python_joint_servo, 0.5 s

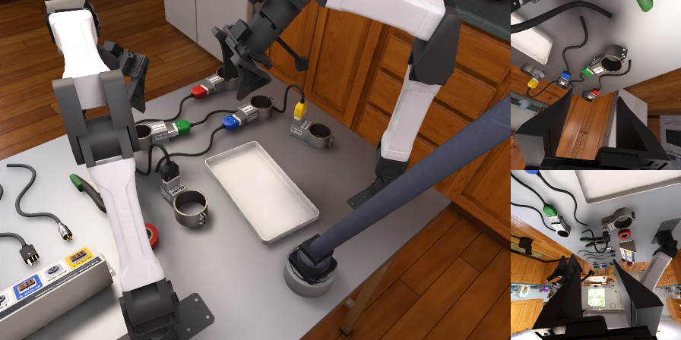R joints 41 1 79 64 71 -37, 319 -33 1048, 20 60 -77, -98 15 -14, 56. L joints 13 39 49 76 56 -45, 496 131 948, 10 -60 -80, 90 39 -18, 75. Camera -234 371 1533, 52 -45 -73, -59 -80 7
right.servo_j([0.719, 0.026, 1.384, 1.115, 1.241, -0.643])
right.gripper.move(0.056)
left.servo_j([0.220, 0.675, 0.858, 1.328, 0.975, -0.794])
left.gripper.move(0.075)

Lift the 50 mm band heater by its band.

right.servo_j([0.719, 0.026, 1.384, 1.116, 1.241, -0.644])
left.servo_j([0.236, 0.821, 0.894, 1.267, 0.996, -1.222])
